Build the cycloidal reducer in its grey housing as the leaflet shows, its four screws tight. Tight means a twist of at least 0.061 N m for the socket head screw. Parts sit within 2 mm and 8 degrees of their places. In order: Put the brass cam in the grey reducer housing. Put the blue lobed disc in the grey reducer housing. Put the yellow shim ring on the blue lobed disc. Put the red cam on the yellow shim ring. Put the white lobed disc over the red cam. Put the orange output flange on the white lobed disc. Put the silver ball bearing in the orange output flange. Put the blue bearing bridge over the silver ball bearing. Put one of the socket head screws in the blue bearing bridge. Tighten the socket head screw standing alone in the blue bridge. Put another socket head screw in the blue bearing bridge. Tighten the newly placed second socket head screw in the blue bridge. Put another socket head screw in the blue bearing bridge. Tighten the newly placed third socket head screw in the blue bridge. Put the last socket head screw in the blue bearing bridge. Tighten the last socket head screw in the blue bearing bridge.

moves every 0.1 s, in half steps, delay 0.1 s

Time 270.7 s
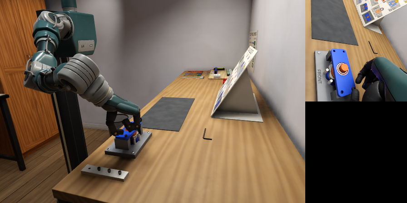C517 R477564380500600500585500552004t517533606i518561608m506543574r490540566l479539559e401525422

R499504503
hold
hold
hold
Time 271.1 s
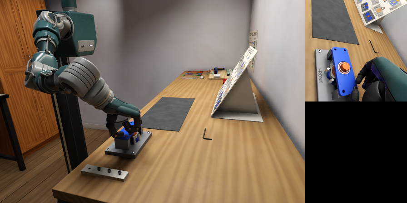C517 R477566380500600500585500552004t517533606i518561608m506543574r490540566l479539559e401525422

hold
hold
R502498504
hold
hold
R499498503
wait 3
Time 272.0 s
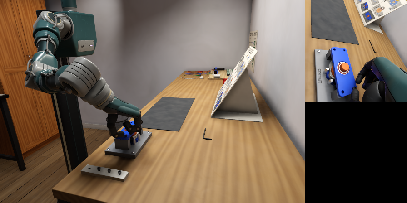C517 R477566380500600500585500552004t517533606i518561608m506543574r490540566l479539559e402525422

R498500501
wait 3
Rt501504501i501495500
hold
Rt500503500i501495500
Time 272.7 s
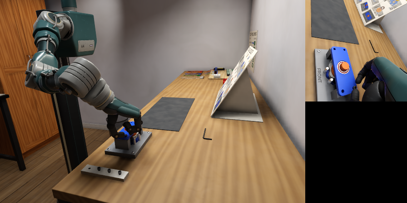C517 R477566380500600500585500552003t517534606i518560608m506543574r490540566l479539559e402524422

Rt500497500i501495500
Ri500495499
Rt500499499i500499499
Rt500503498i500498498m500500498r500500499l500500499
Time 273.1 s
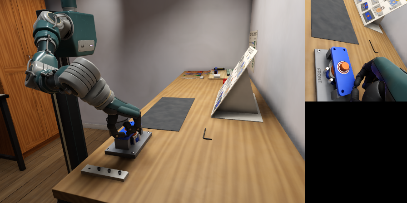C517 R477566380500600500585500552000t518534607i519554608m506543574r490540566l479539559e402524422

Rt500504498m500500497r500500497l501500497
Rt500504499i500497499m500500497
Ri501496498m500500497r500500497l501500497
Rt501504499i501495498m500500497r500500497
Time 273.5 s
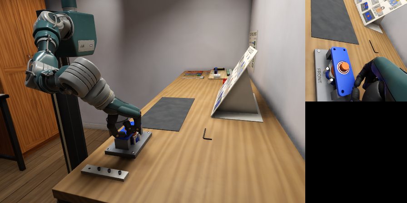C517 R477566380500600500585500552000t518536606i519554608m507544571r490540563l479539557e402524422

Rm500500497l500500498
Rm500500497r500500497l500500498
Rt500504498m500500497l500501498
hold
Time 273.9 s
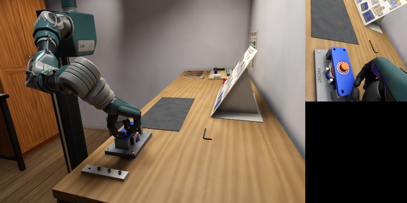C517 R477566380500600500585500552000t518536606i519554608m507544567r491540559l479539554e402524422

Rm500500497r499501498l500501498
hold
hold
Rm500501499r500501499l500501499
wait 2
Rr500502499
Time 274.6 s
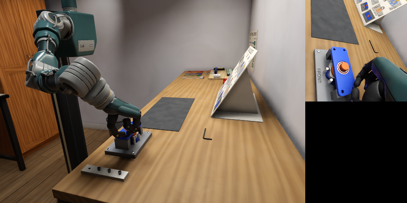C517 R477566380500600500585500552000t518536606i519554608m507545563r490543556l478542551e402524422

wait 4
Rt500502499i500499499m500500501r500500501l500500501
Rt500498500i500504500m500500502r500499502l500499502
Rt499497500i501505500m500500503r500499502
Rt497498500i504503500r500499502l501499502
Rt493500500i506499500m500500502r500500502
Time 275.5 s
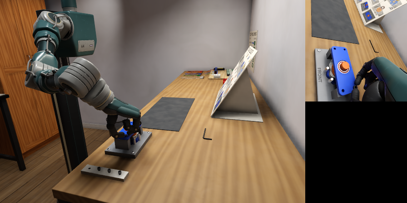C517 R477566380500600500585500552003t517534606i520558608m507545565r490542558l478541553e402524422

Rt492501500i506497500m500500502l501500502
Rt495502500i504497500r500500501
Rt499504500i500496500m500500502r500500501l500500501
Rt504506499i497493498
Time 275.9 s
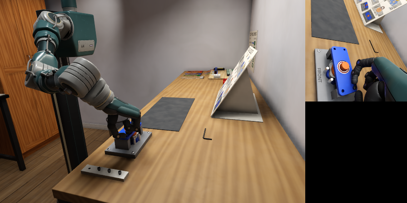C517 R477566380500600500585500552000t509535606i527555608m507545567r490542560l479540555e402524422

Rt506507498i496492497r500500501
Rt505504499l500500501
Ri497496498
Rt505504498i496496497
Rt505504497
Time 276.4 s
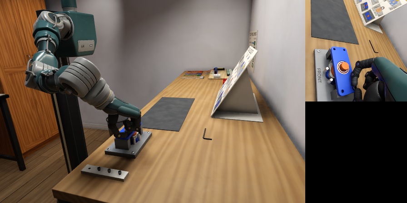C517 R477566380500600500585500552000t512538607i525551608m507545569r490542561l478540556e402524422

Rt506504497i497496497m500500501
Rt506505497i497495497
Rt506506497
Rr500500501
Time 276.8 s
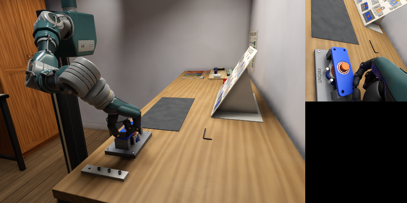C517 R477566380500600500585500552000t515536607i521554609m507545569r490542561l478540556e402524422

Ri501495497
Rt503499499i500501499
Rt503498499i499504500
R497498504t502497499i499505500
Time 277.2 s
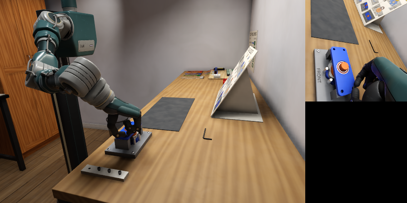C517 R477566380500600500585500552000t519536606i519554608m507545569r490542562l478540556e402524422

Rt498498500i501504500
Rt493499500i505501500
Rt491501500i508498500
Rt492502500i507496500
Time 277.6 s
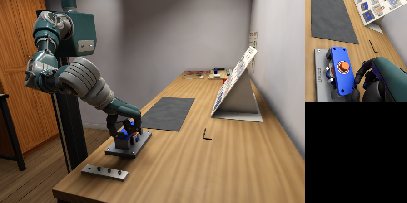C517 R477566380500600500585500552003t515534606i522558608m507545569r490542562l478540556e402524422

Rt497503500i503495499
Rt502505499i498494498
Rt505507499i495493498
Rt505505499i496494498
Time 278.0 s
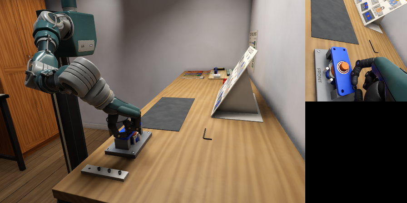C517 R477566380500600500585500552000t511538605i525552607m507545569r490542562l478540556e402524422

hold
Rt505504498
Ri497496497
Rt505504497
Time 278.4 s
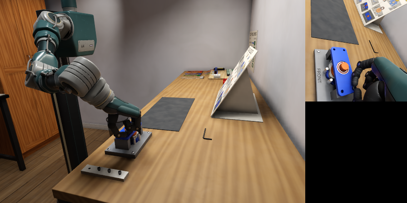C517 R477566380500600500585500552000t513537607i524552608m507545569r490542562l478540556e402524422

Rt506505497i497495497
Ri498495497
Rt506505497
hold
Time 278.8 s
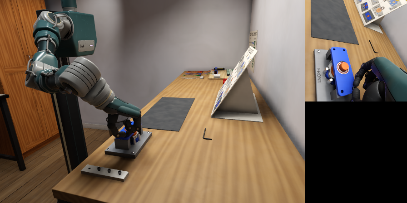C517 R477566380500600500585500552000t516536607i520554609m507545569r490542562l478540556e402524422

Rt503500499i499500499
Rt502498499i498503499
Rt502497499i499505499
Rt499497500
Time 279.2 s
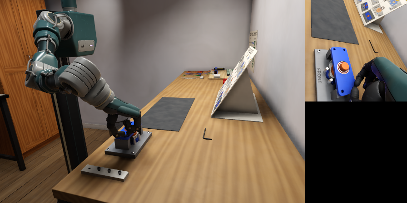C517 R477566380500600500585500552000t519535606i519555608m507545569r490542562l478540556e402524422

Rt495499500i503502500
Rt491501500i507498500
Rt491502500i508497500
Rt494502500i504496500
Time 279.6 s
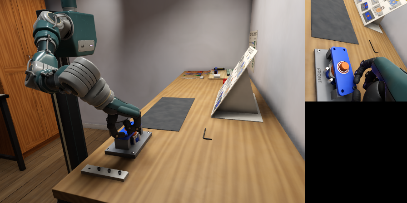C517 R477566380500600500585500552002t513534606i524557608m507545569r490542562l478540556e402524422

Rt500504500i500495499
Rt504507499i496493498
Rt506508498i496493497
Rt505504499i497495498
